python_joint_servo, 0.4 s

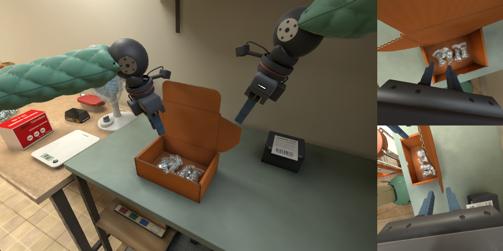R joints 95 32 -120 102 99 -44 -27, 751 -29 227, 0 34 -94, 100 0 0, 30. L joints 28 42 -44 117 45 -88 22, 677 192 157, 23 -14 -96, -48 -88 1, 30. Torso joints 901. Base. Camera 307 -101 452, 76 39 -52, 47 -88 3
right.servo_j([1.666, 0.559, -2.087, 1.779, 1.726, -0.776, -0.476])
right.gripper.move(0.030)
left.servo_j([0.483, 0.738, -0.765, 2.038, 0.780, -1.531, 0.391])
left.gripper.move(0.030)
torso.move(0.901)
base.move(0.000, 0.000, 0.000)

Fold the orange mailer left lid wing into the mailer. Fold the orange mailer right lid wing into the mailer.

left.servo_j([0.517, 0.841, -0.745, 2.044, 0.967, -1.464, 0.065])
